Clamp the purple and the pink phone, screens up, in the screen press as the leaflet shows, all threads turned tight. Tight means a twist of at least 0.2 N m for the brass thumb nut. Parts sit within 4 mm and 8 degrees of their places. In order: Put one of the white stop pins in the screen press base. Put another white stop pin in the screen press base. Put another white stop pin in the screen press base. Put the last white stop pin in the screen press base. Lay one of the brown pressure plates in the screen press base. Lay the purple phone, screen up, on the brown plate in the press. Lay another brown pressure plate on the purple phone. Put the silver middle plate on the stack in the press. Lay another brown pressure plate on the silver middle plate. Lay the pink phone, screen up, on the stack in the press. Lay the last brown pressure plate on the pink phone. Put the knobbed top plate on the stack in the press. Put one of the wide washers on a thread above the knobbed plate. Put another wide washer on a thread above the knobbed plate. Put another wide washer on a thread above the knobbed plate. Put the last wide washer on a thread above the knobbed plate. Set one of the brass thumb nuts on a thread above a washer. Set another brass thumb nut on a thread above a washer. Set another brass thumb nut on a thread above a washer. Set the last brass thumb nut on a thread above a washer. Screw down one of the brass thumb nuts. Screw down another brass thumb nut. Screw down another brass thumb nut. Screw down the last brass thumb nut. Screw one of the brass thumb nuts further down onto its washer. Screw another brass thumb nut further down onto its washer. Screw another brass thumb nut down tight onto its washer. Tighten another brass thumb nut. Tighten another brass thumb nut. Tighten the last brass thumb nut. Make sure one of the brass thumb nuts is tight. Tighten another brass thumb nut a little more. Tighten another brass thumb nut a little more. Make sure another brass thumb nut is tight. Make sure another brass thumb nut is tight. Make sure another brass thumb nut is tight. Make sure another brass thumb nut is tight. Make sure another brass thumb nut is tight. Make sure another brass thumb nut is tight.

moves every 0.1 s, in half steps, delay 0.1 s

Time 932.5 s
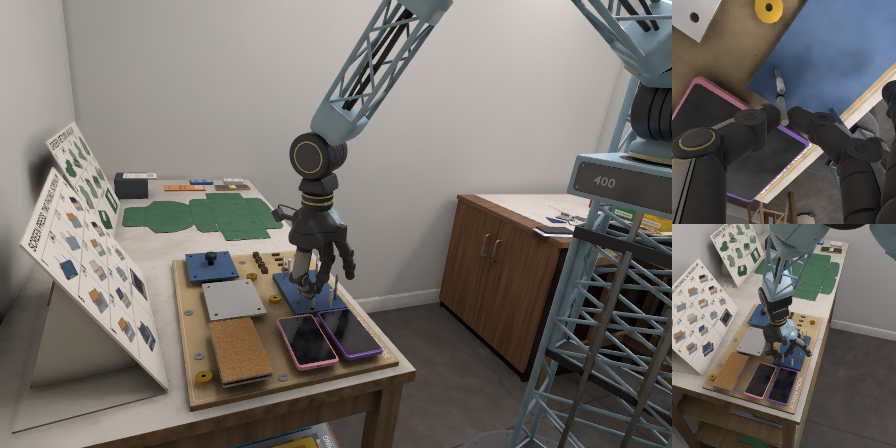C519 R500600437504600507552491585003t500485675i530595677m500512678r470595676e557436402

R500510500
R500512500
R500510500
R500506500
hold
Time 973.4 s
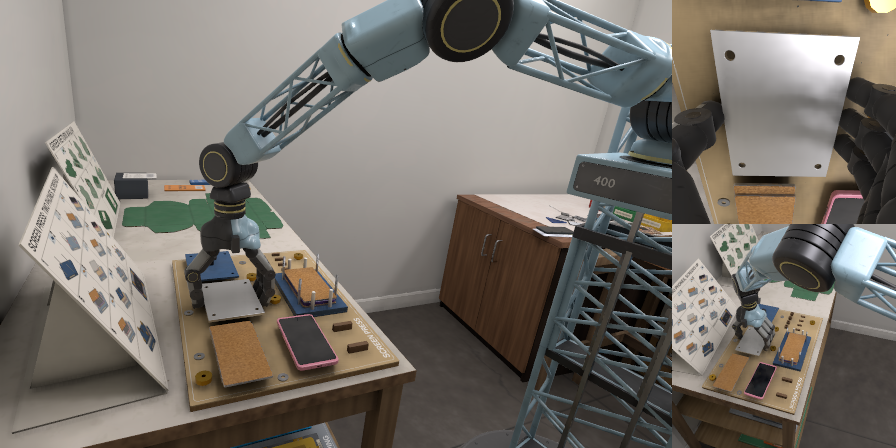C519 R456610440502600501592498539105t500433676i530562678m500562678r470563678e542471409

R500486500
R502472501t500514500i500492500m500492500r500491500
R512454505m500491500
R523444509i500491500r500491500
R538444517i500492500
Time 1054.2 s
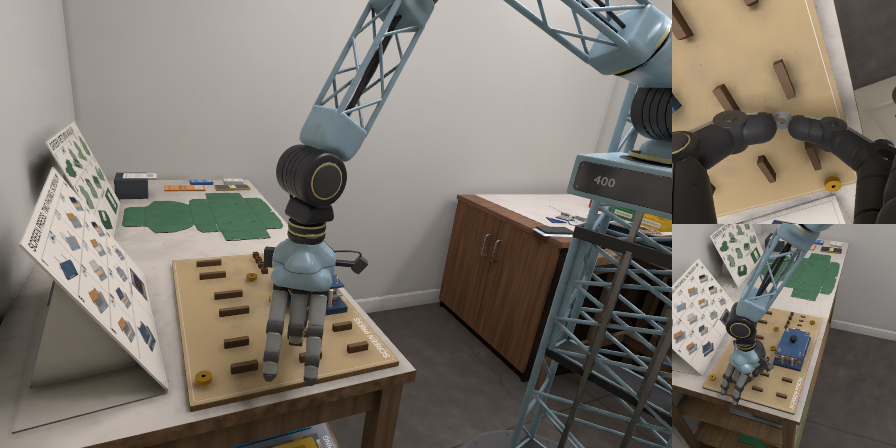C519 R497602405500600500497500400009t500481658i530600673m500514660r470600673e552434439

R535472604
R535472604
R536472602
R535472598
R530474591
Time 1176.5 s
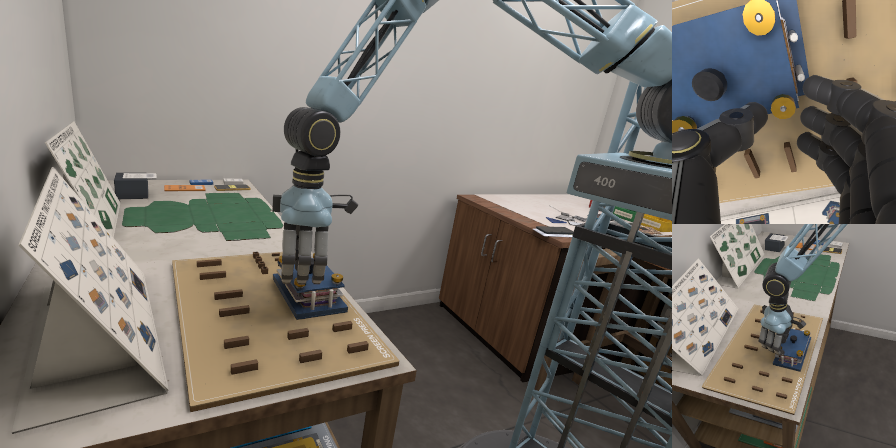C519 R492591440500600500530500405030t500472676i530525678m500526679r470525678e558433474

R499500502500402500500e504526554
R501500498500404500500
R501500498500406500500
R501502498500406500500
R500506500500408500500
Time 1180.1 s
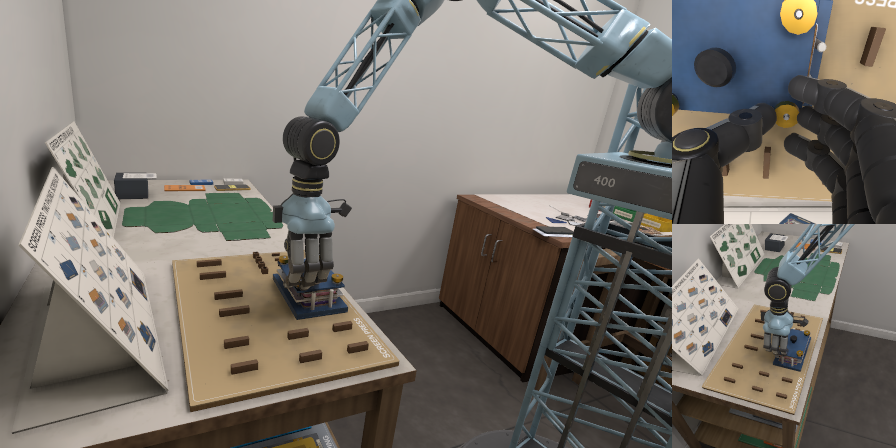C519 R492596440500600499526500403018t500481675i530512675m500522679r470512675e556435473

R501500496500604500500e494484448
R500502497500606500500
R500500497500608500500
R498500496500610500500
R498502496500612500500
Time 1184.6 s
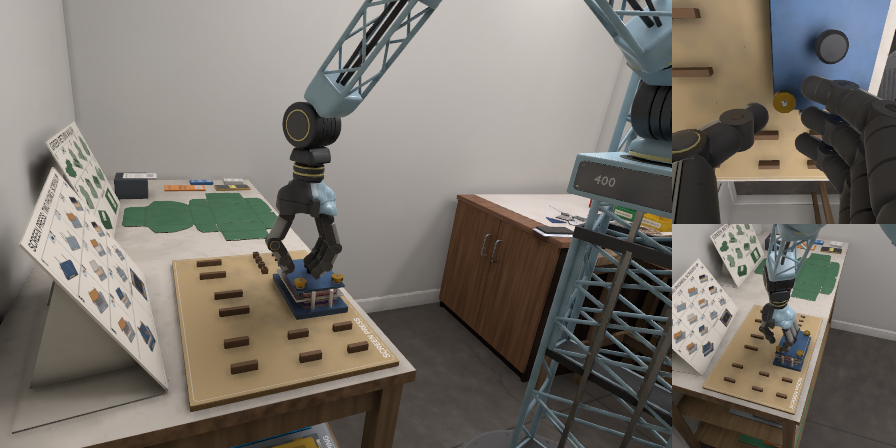C519 R492588440500600500591500542030t500473675i530524677m500526678r470524677e559431404

R502500513500402500500
R504500517500404500500
R507500522500402500500
R509500526500400500500
R508498531500398500500
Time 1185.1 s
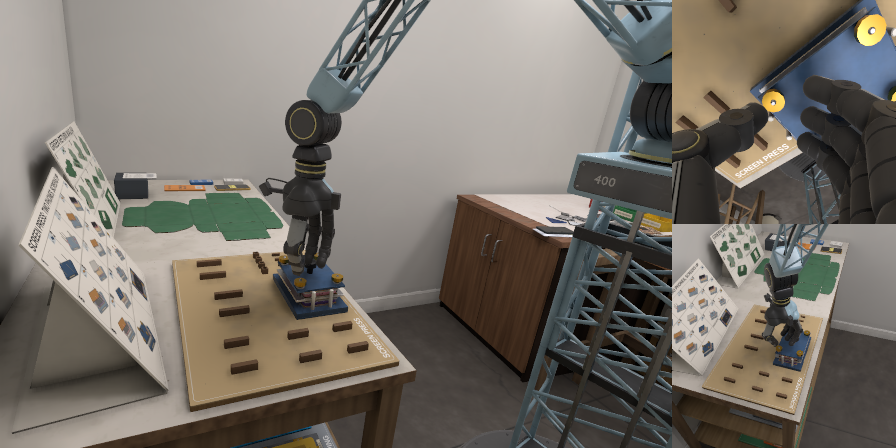C519 R493588444500600500522500598030t500473675i530525678m500526678r470525678e558426419

R509498536500398500500
R510500538498398499500
R509500539498398499500
R509498542500396500500
R511498543500394500500
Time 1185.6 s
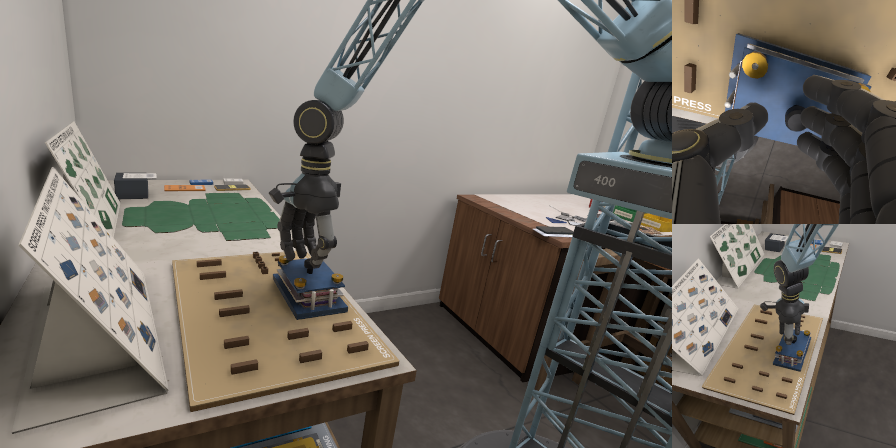C519 R496588454500600500426500567030t500473675i530525678m500526678r470525678e559422443

R512500544500392500500
R512500544500392500500
R512500542498394499500e517502591
R512500539498394499500e518506589
R510500538500394500500e519506582
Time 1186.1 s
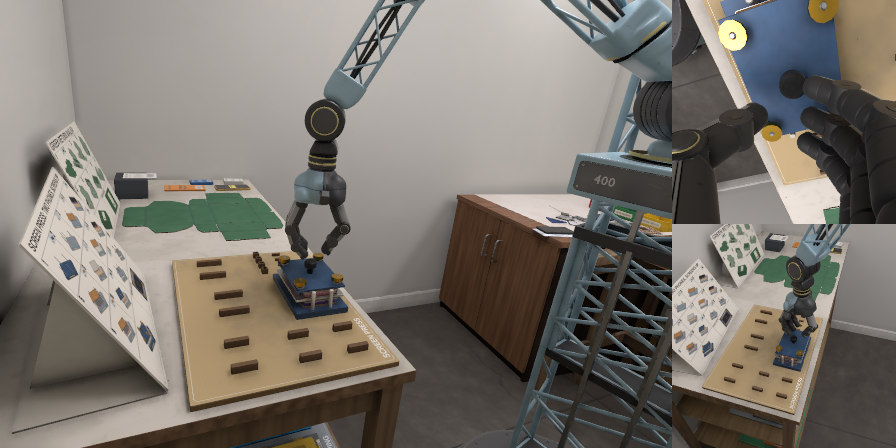C519 R498587464500600500402500483030t500473675i530525678m500526678r470525678e562421461

R508500533500394500500
R507500529500396500500
R505500525500396500500
R506500518500398500500
R504500511500398500500
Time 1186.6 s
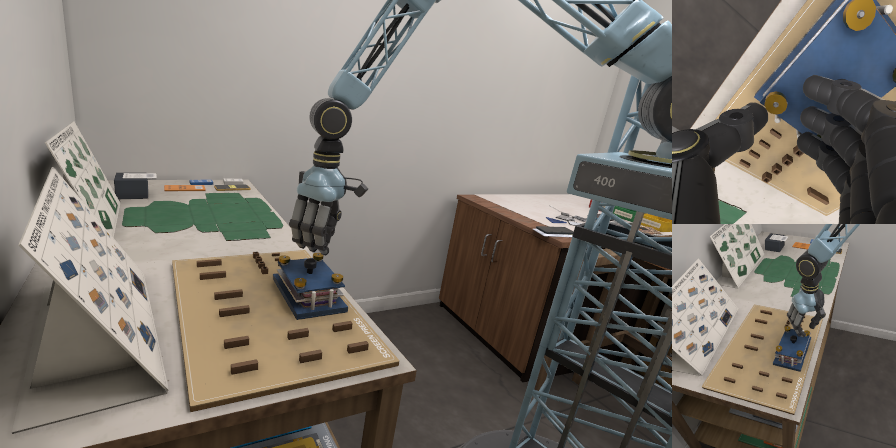C519 R500587473500600500470500405030t500473675i530525678m500526678r470525678e568424485

R502500507500398500500
R502500504500400500500
R500502500500402500500
R501514498500402500500e509536555
R500526500500402500500
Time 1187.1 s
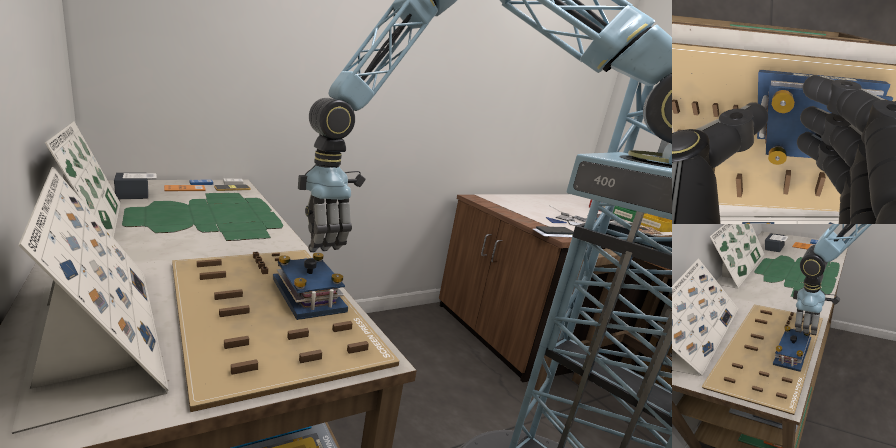C519 R501588475500600500559500419030t500473675i530525678m500526678r470525678e572431499

R500528500500404500500
R500524500500406500500
R501520498500408500500
R501518498500420500500
R500514500499438502500e507530529
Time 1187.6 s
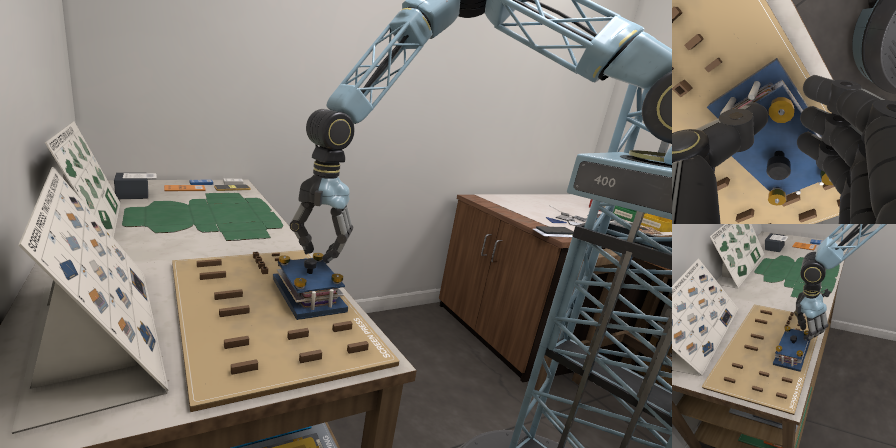C519 R501594475500600500600500494030t500473675i530525678m500526678r470525678e572441510

R500508500499466502500e504520520
R502502501500490500500e502508507
hold
hold
hold
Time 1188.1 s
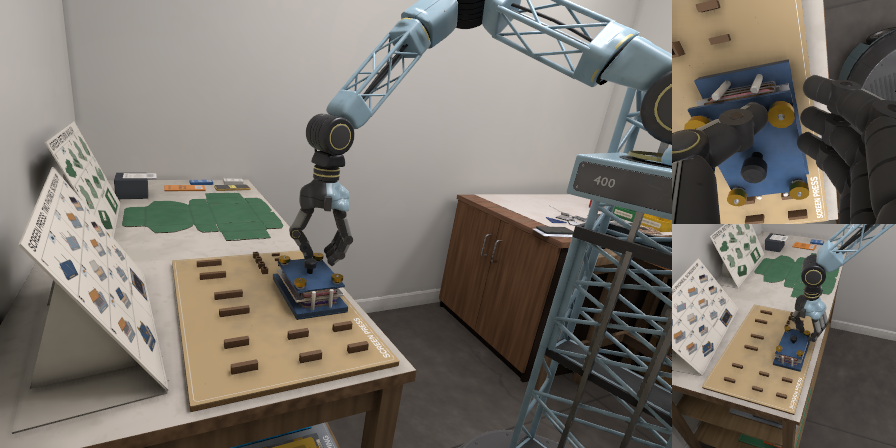C519 R501596475500600500599500516030t500473675i530525678m500526678r470525678e573444512

R500500500
hold
hold
Rt500501500i500498500m500497500r500497500
Rt500505500i500495500m500494500r500495500
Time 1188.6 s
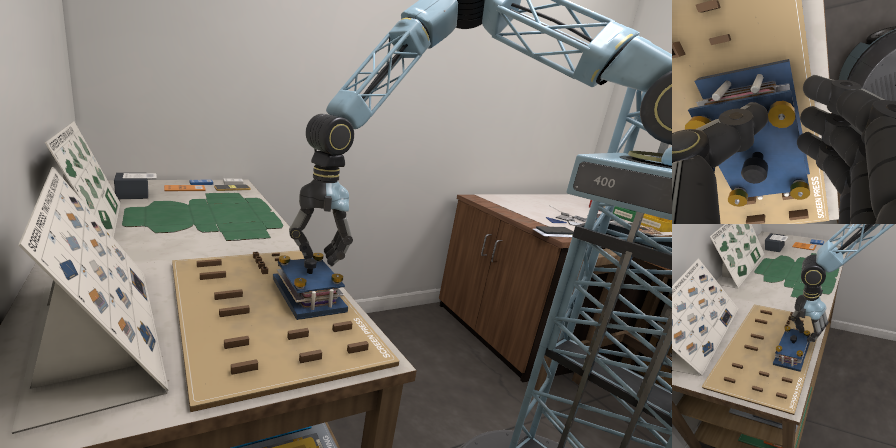C519 R501596475500600500599500516030t500473675i530525678m500526678r470525678e573444512

Rt500508501m500495500r500495500
Rt500502501i500495500m500495500r500495500
Rt500498500i500495500m500495500r500495500
Ri500495500m500495500r500495500
Rt500507498i500499499m500498499r500499499
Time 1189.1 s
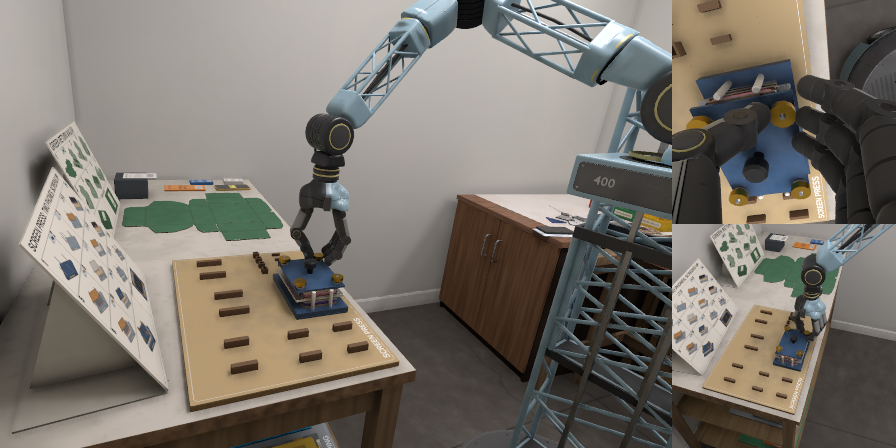C519 R501596475500600500599500516022t500474676i530518678m500519679r470518678e573444512

Rt500515496i500498498m500497498r500497498
Rt500520493i500496497m500495497r500495497
Rm500493497
R503500500500506500500t500515494m500491497
R506500500500528500500t500514495i500498500m500490497
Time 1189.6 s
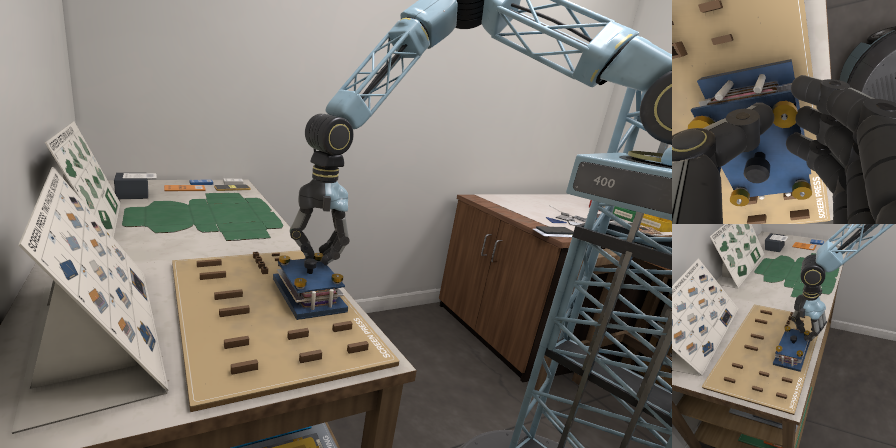C519 R500596475500600500599500516019t500479675i530514675m500521678r470513676e573444512

R504500501500552500500
R503500500500574500500
R503500500500588500500
R503500500500594500500m500489496e487476463
R504500498500596500500t500513495
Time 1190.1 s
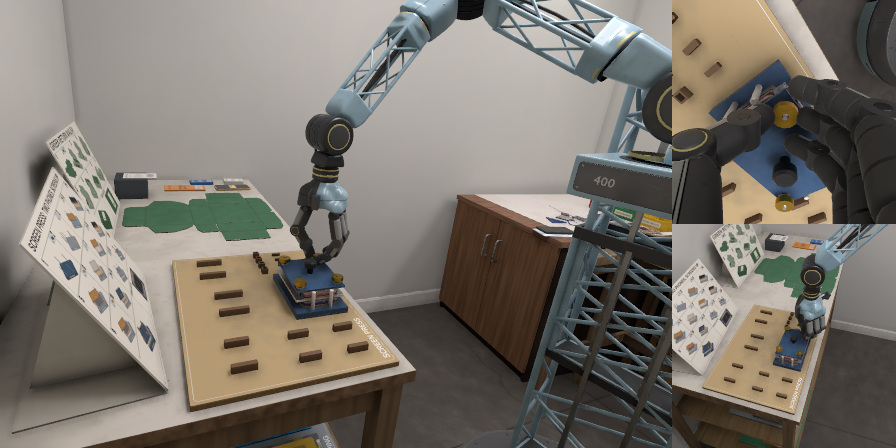C519 R500596475499600500590500457018t500479675i530512675m500521678r470512675e570438504

R503500500498596499500
R504500498500598497500
R503500497501602498500
R503500497500604500500
R503500497500604500500
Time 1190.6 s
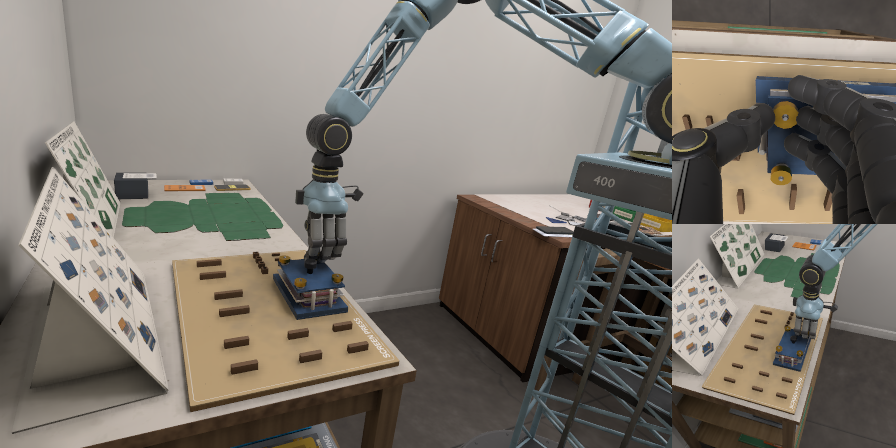C519 R500596475500600500521500402018t500479675i530512675m500521678r470512675e566432491

R503500497500606500500
R501500496500610500500
R500500497500612500500
R500500497500614500500
R498500496500616500500e484492444
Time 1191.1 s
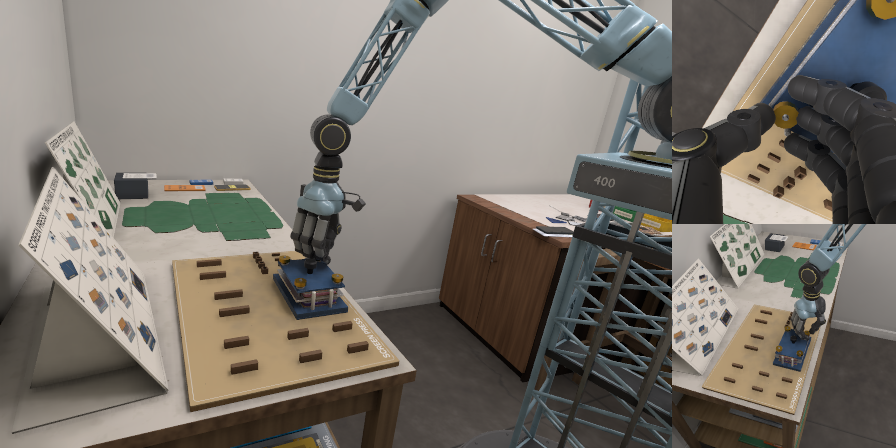C519 R500596475500600500429500429018t500480675i530512675m500522678r470512675e562428476

R498500496500616500500
R497500497500616500500
R497500497500616500500
R497498497500616500500
R498500499500616500500
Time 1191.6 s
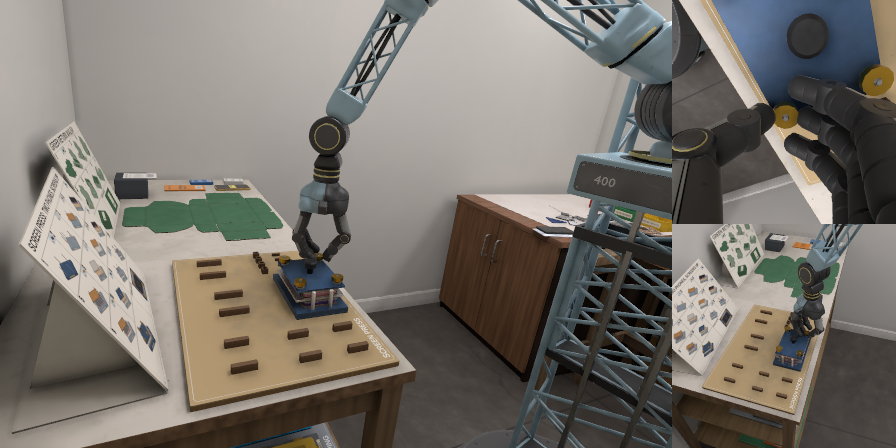C519 R501596475500600500404500528018t500480675i530512675m500522678r470512675e558427461

R497500500500616500500
R497500500500616500500t500512496m500487496r500499500
R497500500500616500500
R499500502500616500500
R499500502500614500500
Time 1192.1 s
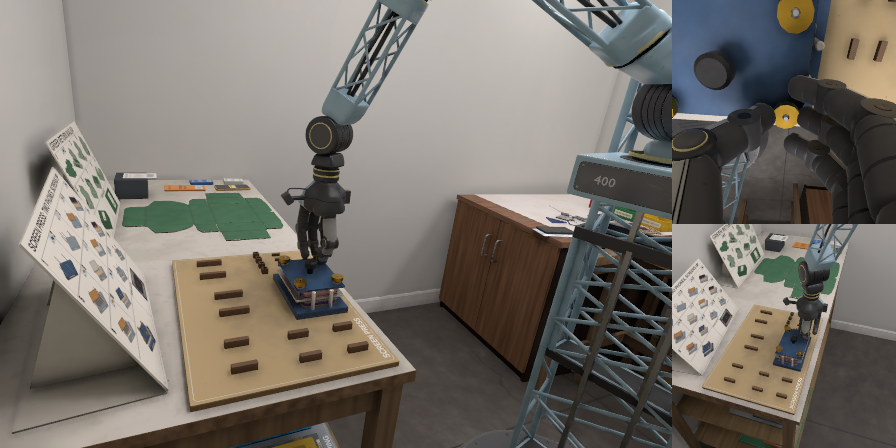C519 R500596474500600499479501598018t500480675i530512675m500522678r470511675e555429446

R499500502501612498500
R499500502501608498500
R500500503500606500500e492516448
R502500501500604500500
R502500501501602498500
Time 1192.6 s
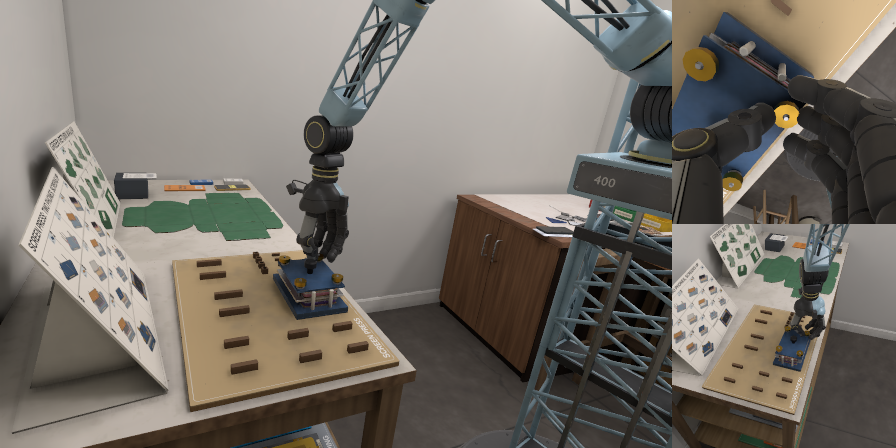C519 R500596474500600499565501576019t500480675i530512675m500522678r470511675e553432433

R502500501501600498500
R503502500500598500500
R503500500500596500500
R503500500500594500500
R503502500501592498500t500513495i500499500m500485495
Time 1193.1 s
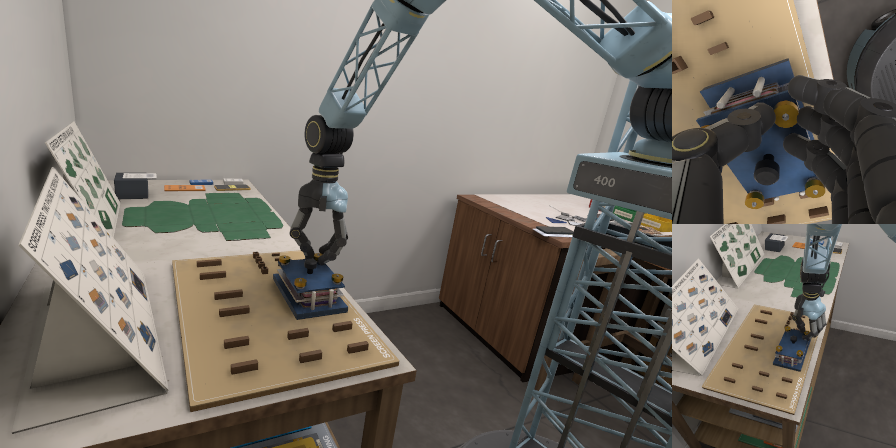C519 R500596475500600499600500493019t500480676i530512675m500522678r470511675e551439420

R503502500501588498500
R504502498500576500500
R504502498500556500500
R507502501498530499500
R507502501
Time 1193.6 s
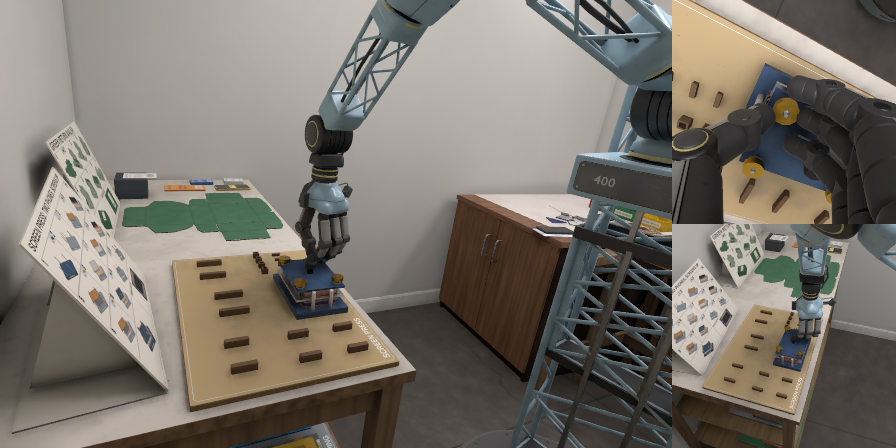C519 R499596475499600500568500427018t500480676i530511675m500522678r470511675e550445410

hold
R507502501501500498500
hold
hold
R507500501t500508497m500491497
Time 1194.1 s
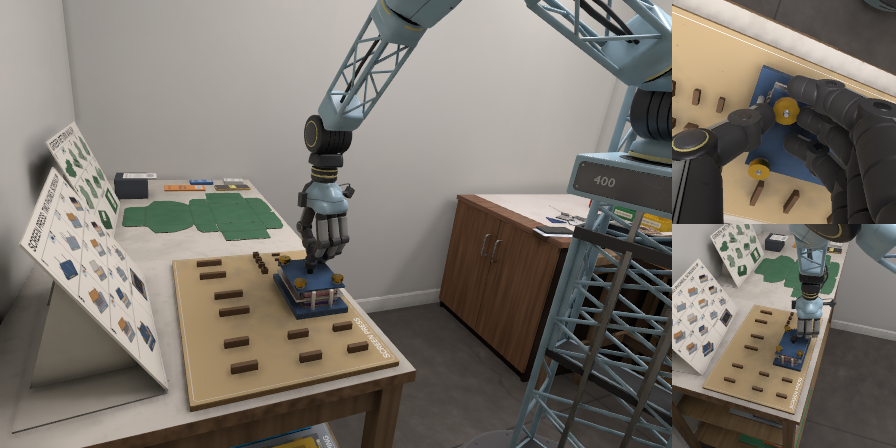C519 R499596475500600500567500426018t500480676i530511675m500522678r470511675e550445410

R507498501t500502499m500498499
Rt500499500m500501500
R507496501500494500500i500501500r500501500
R506490500500474500500t500499500i500502500m500501500r500502500
R503484500500452500500
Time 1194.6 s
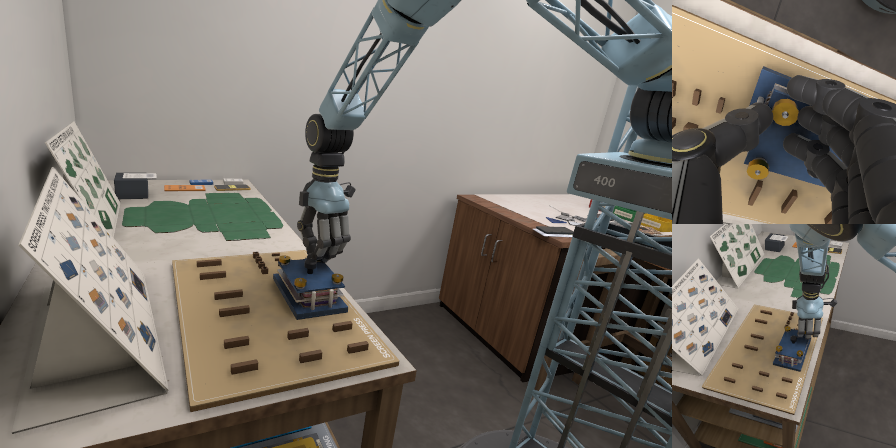C519 R500595475500600500569500428022t500477676i530512675m500523679r470511675e550444410

R503480500500430500500t500497499i500505500m500504499r500505500
R500480500498414499500t500495500i500509502m500504500r500509502
R500480500501406498500i500510502m500503500r500510502
R500478500501404498500i500508502m500500501r500509502
R501478498500404500500i500505501m500499500
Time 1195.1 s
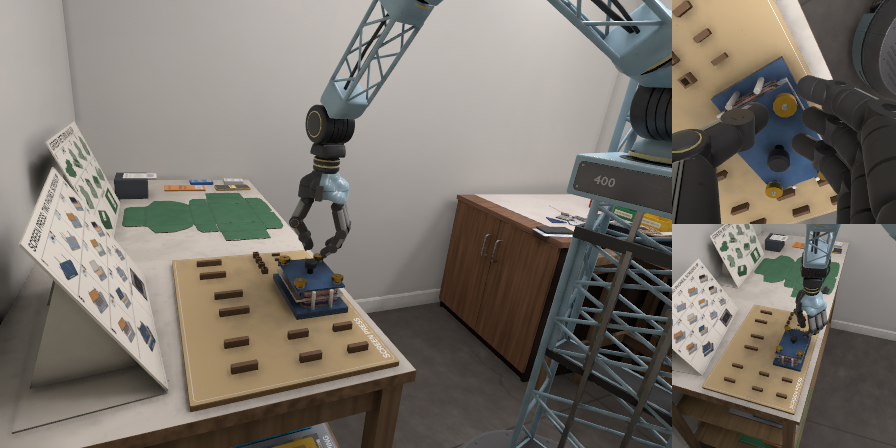C519 R500590475500600500600500502030t500473676i530522677m500527678r470522677e554434419

R500486500500402500500i500503501
R497494500500400500500r500502501
R493500496500400500500
R491500495500398500500i500501500
R490500494500394500500
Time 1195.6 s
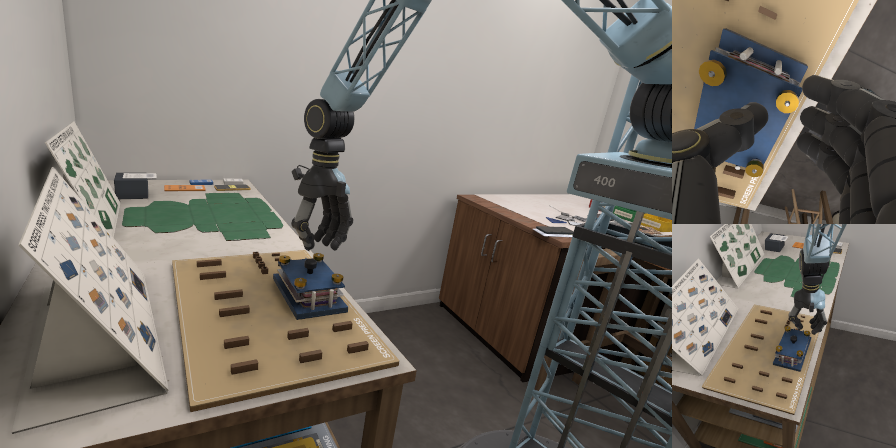C519 R499588474500600500566500575029t500473676i530525678m500526678r470525678e556428429

R485498495500392500500
R481498494500390500500
R481498492500388500500
R479500490498386499500
R477500491498384499500
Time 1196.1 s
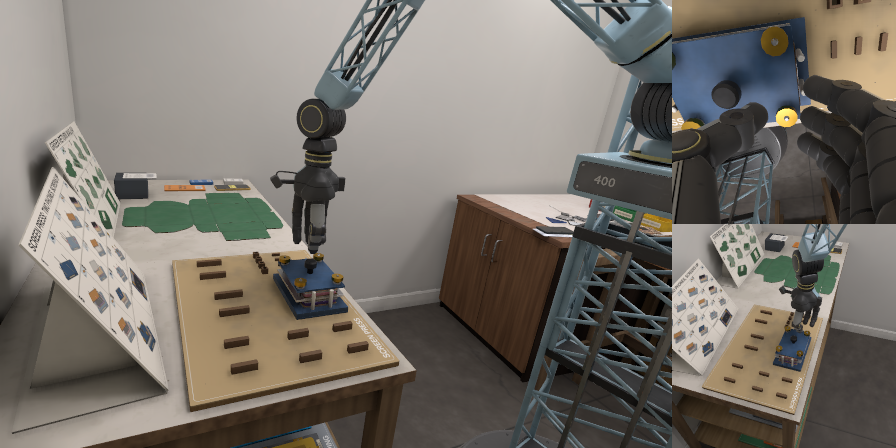C519 R494588472500600500459500591029t500473676i530525678m500526678r470526678e557425445

R477500491500384500500
R477498491500386500500
R477498491500388500500e505506559
R478500492500388500500e505510562
R478500492497390500500e504512556
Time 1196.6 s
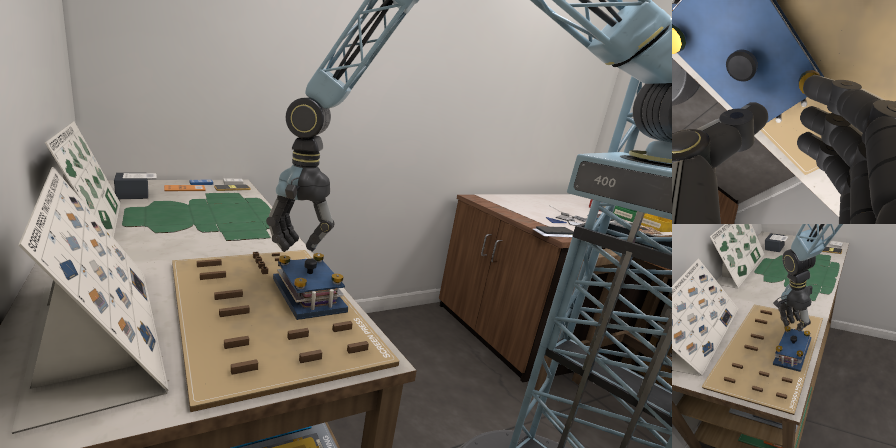C519 R488588470500600501400500507029t500473676i530525678m500526678r470526678e558427459

R479498490498392499500e503514552
R479498490500392500500e503514552
R482500493500392500500e504516551
R485502495499394502500
R488500495499396502500
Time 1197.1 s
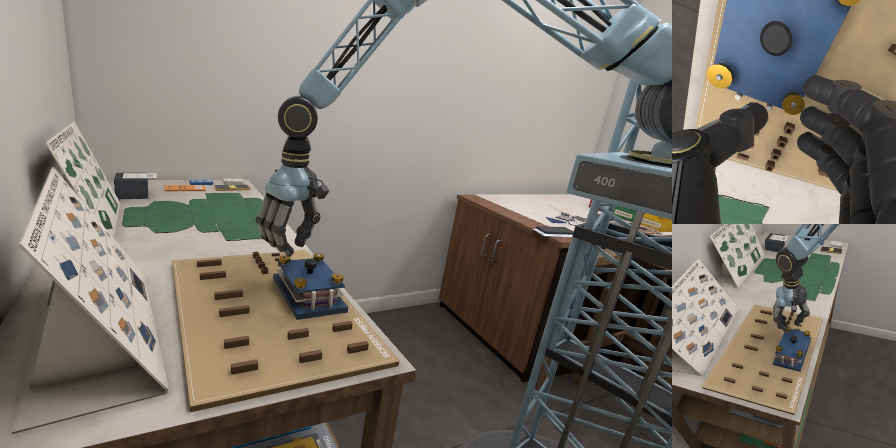C519 R483588468500600500441500419029t500473676i530525678m500526678r470526678e559431473

R491498495500396500500
R493500496500398500500
R494500498500400500500
R496500499500402500500
R498502499500402500500
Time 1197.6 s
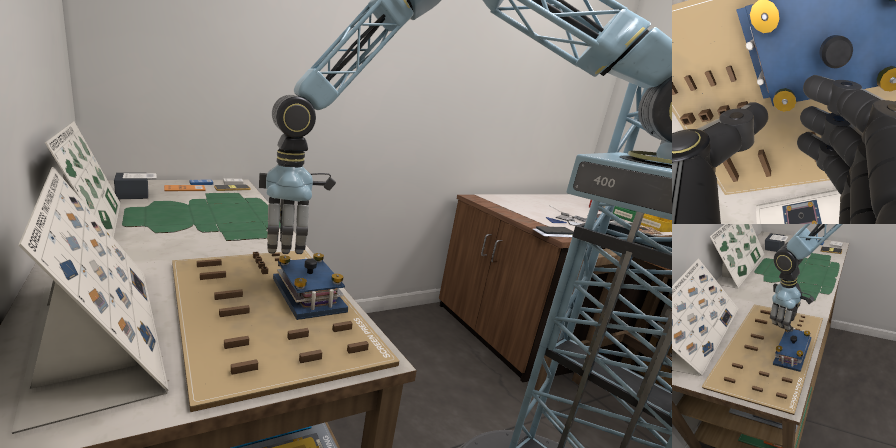C519 R481587467500600500532500405029t500473676i530525678m500526678r470526678e561436485

R501506498500404500500
R503516500500404500500
R500528500500404500500
R499528502500406500500e501546545
R500522500500408500500e504544545
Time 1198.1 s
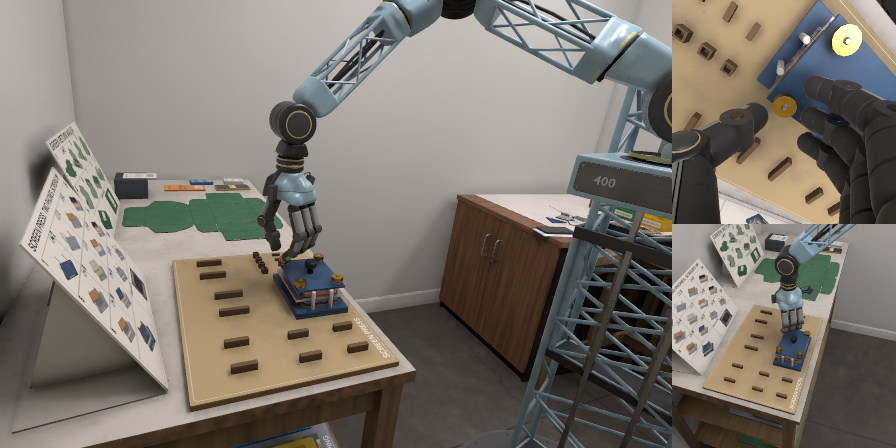C519 R481591467500600500591500458029t500473676i530525678m500526678r470526678e561443494

R503518500500414500500e509552555
R501518498499426502500e510550550
R500516500499446502500e507534532
R501508498500474500500
R503504497r500503500
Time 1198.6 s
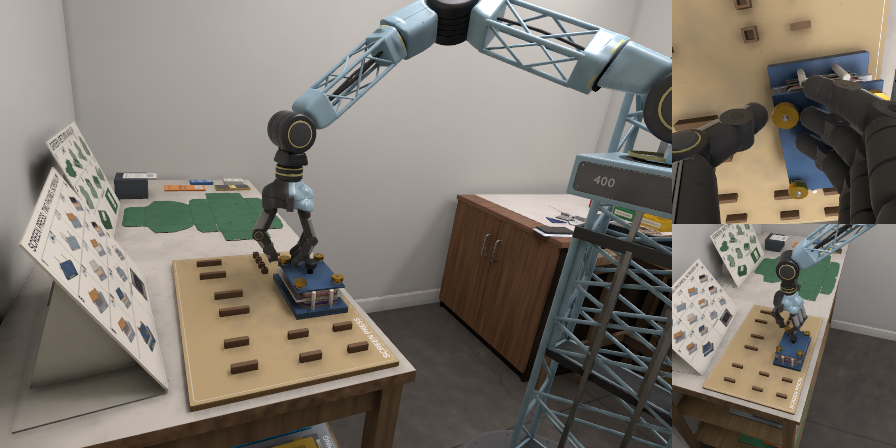C519 R481596467500600500597500523029t500473676i530525678m500526678r470523678e563455506

hold
Rr500504501
Rt500503500i500498500m500497500r500499501
Rt500505500i500494500m500494500r500497501
Ri500491500
Rt500505500i500495500m500494500r500495500
Rt500501500i500495500m500499500r500495500
